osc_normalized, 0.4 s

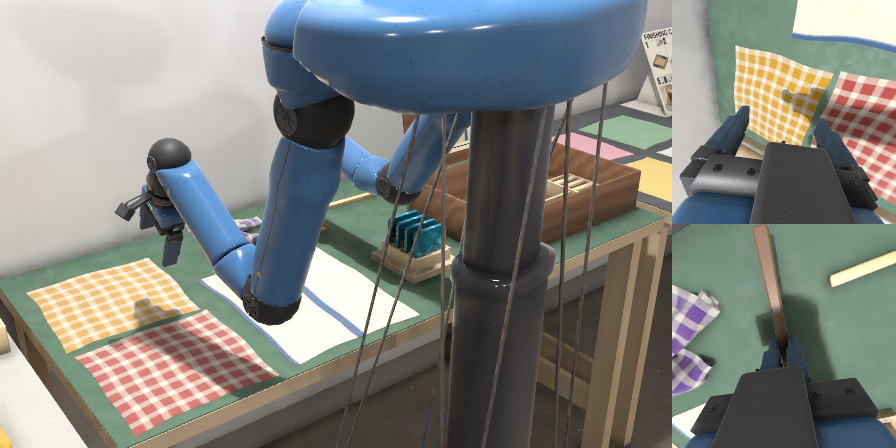R 615 -325 849, 13 -6 -99, -41 -91 0, 13. L 550 170 964, 41 -10 -90, -88 20 -43, 94. Base. Camera -681 1035 1678, 60 -68 -42, -75 -66 -1

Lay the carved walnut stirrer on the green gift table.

[-0.085, 0.149, 0.065, 0.018, -0.046, -0.257, 0.81, 0.000, 0.000, 0.000, 0.000, 0.000, 0.000, -1.00, 0.000, 0.000, 0.000]
